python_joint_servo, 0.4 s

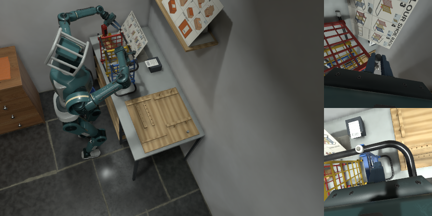R joints 105 -11 -100 76 -98 77 -96, 475 154 313, 42 4 -91, 10 -100 0, 0. L joints 42 94 -47 77 140 -54 50, 477 553 334, 67 -42 -61, 69 6 72, 17. Torso joints 416. Base. Camera 107 -1060 1854, 27 43 -86, 94 -32 14
right.servo_j([1.827, -0.196, -1.753, 1.330, -1.705, 1.344, -1.678])
right.gripper.move(0.000)
left.servo_j([0.725, 1.643, -0.826, 1.349, 2.447, -0.947, 0.871])
left.gripper.move(0.017)
torso.move(0.416)
base.move(0.000, 0.000, 0.000)

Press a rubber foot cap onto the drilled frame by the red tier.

right.servo_j([1.819, -0.226, -1.755, 1.297, -1.707, 1.341, -1.679])
left.servo_j([0.690, 1.712, -0.828, 1.500, 2.331, -0.774, 1.017])
left.gripper.move(0.012)
